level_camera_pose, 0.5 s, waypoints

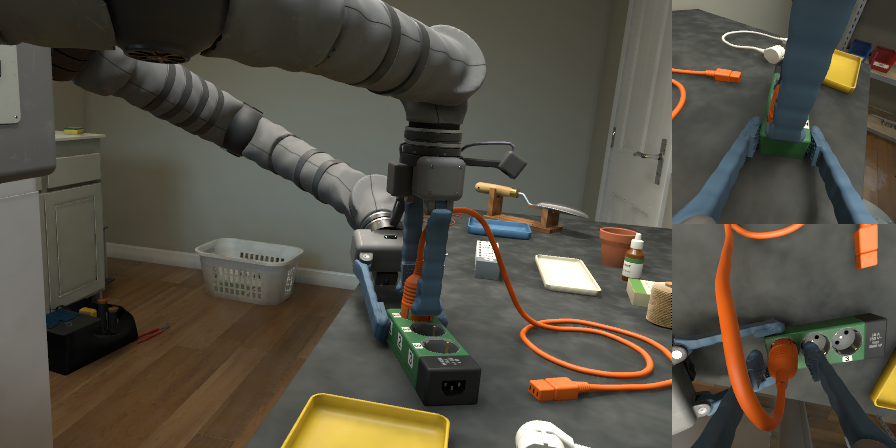R 109 215 631, 0 100 0, 16 0 -99, 49. L 104 260 644, 14 41 -90, -99 0 -15, 54. Camera 284, 1 21 98, 100 -6 0
R527554408500600500516500401049 L526565411514541410401500485054

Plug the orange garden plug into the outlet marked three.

R527554408500600500516500401001 L526565411514541410401500485044
